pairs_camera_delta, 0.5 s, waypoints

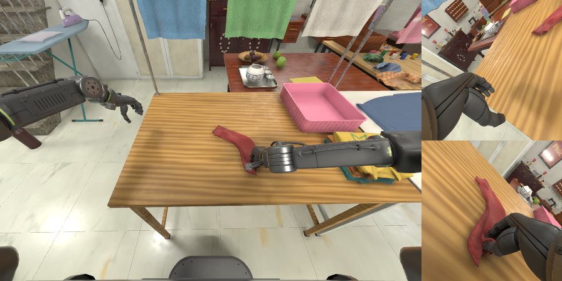R 170 93 598, 1 67 75, -3 -75 67, 1, tips 15 33 105, 20 47 106, 4 46 106, -10 39 102, -23 40 92. L -320 -101 644, 0 66 75, -50 65 -57, 46, tips 12 -10 105, 18 -69 105, 3 -69 105, -11 -69 102, -23 -71 92. Base. Head 0 48. Camera 1306, 0 -67 -75

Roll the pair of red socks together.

R: position x=+0 y=-28 z=-5 rotation rx=-4.2 ry=-0.6 rz=+0.0 grip=-1 thumb thumb_x=+2 thumb_y=+32 thumb_z=-18 index index_x=-4 index_y=-19 index_z=-9 middle middle_x=+0 middle_y=-11 middle_z=-5 ring ring_x=+0 ring_y=+0 ring_z=+0 little little_x=+0 little_y=+1 little_z=+0 | L: position x=+0 y=+0 z=+0 grip=-1 thumb thumb_x=+0 thumb_y=+1 thumb_z=+0 index index_x=+0 index_y=+0 index_z=+0 middle middle_x=+0 middle_y=+0 middle_z=+0 ring ring_x=+0 ring_y=+0 ring_z=+0 little little_x=+0 little_y=+0 little_z=+0 | base forward=+0 left=+0 turn_left=+0.0
